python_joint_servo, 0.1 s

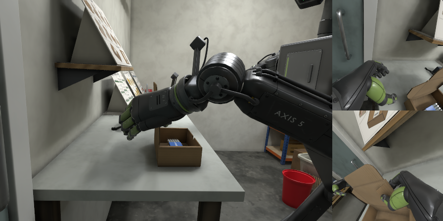R joints 56 46 -68 87 130 -19 13, 580 -82 992, -3 95 -30, 100 4 2, 2, tips 20 33 123, 21 50 125, 6 50 125, -12 48 122, -27 48 108. L joints 46 45 -28 87 80 -57 37, 597 208 1022, 4 -76 -65, -100 -5 0, 62, tips 15 -8 124, 21 -85 125, 4 -85 125, -12 -86 122, -27 -88 109. Torso joints 432. Base. Camera 592 681 1144, -7 -98 -19, -100 6 5
right.servo_j([0.977, 0.808, -1.183, 1.511, 2.265, -0.325, 0.232])
right.gripper.move(0.002)
right.move_thumb(0.020, 0.033, 0.123)
right.move_index(0.021, 0.050, 0.125)
right.move_middle(0.006, 0.050, 0.125)
right.move_ring(-0.012, 0.048, 0.122)
right.move_little(-0.027, 0.048, 0.108)
left.servo_j([0.795, 0.779, -0.497, 1.524, 1.393, -1.002, 0.652])
left.gripper.move(0.062)
left.move_thumb(0.015, -0.008, 0.124)
left.move_index(0.021, -0.085, 0.125)
left.move_middle(0.004, -0.085, 0.125)
left.move_ring(-0.012, -0.086, 0.122)
left.move_little(-0.027, -0.088, 0.109)
torso.move(0.432)
base.move(0.000, 0.000, 0.000)

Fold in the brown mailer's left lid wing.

right.servo_j([0.967, 0.802, -1.195, 1.503, 2.260, -0.326, 0.229])
right.gripper.move(0.000)
right.move_thumb(0.020, 0.067, 0.106)
right.move_index(0.019, 0.031, 0.115)
right.move_middle(0.005, 0.041, 0.120)
right.move_ring(-0.011, 0.043, 0.120)
right.move_little(-0.027, 0.047, 0.108)
left.servo_j([0.733, 0.708, -0.439, 1.424, 1.515, -0.927, 0.543])
left.move_index(0.021, -0.086, 0.125)
left.move_middle(0.005, -0.085, 0.125)
left.move_ring(-0.012, -0.086, 0.121)
left.move_little(-0.027, -0.087, 0.109)
